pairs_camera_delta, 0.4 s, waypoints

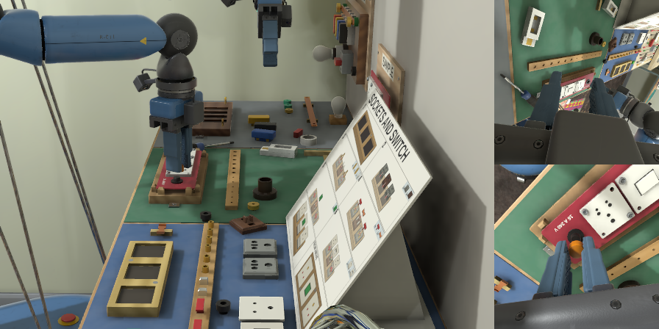R -121 -4 1339, 0 94 33, 51 -28 81, 17. L 48 -226 1557, 1 90 -43, 0 -43 -90, 36. Base. Camera 510, 1 -94 -34

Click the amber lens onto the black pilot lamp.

R: position x=-4 y=+2 z=+2 rotation rx=+0.1 ry=-0.7 rz=+0.2 grip=-5 | L: position x=+1 y=+0 z=+0 rotation rx=+0.1 ry=+0.3 rz=+0.0 | base forward=+0 left=+0 turn_left=+0.0
